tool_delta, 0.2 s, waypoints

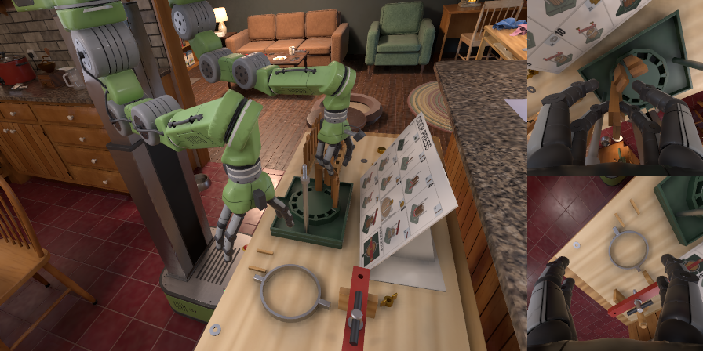R -64 437 414, 0 100 0, 84 0 54, 126, tips 18 -74 147, 18 74 147, -18 74 147, -18 -74 147. L 156 495 722, 0 100 0, -77 0 -64, 46, tips 18 31 147, 18 -31 146, -18 -10 147, -18 11 147. Base. Camera 668, -6 58 81, 99 11 0

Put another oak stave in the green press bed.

R500500500i500500500m500500500r500500500 L501500532500501500500t500500500i500500500m500512494r500488495 B500500500
